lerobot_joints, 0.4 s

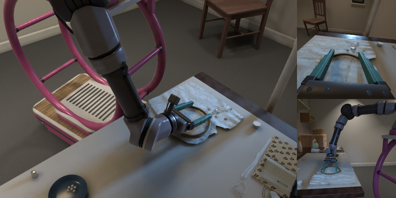R joints 50 84 20 86 27 75 0, 738 -190 33, 25 93 -28, 97 -26 0, 69. Camera 928 -774 634, -41 61 -68, 83 56 0
{"j1.pos": 49.8, "j2.pos": 84.4, "j3.pos": 19.7, "j4.pos": 86.0, "j5.pos": 26.8, "j6.pos": 75.4, "j7.pos": -0.3, "grip.pos": 86}

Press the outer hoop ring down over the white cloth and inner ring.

{"j1.pos": 49.7, "j2.pos": 85.3, "j3.pos": 19.5, "j4.pos": 85.1, "j5.pos": 26.5, "j6.pos": 76.0, "j7.pos": -0.2, "grip.pos": 86}
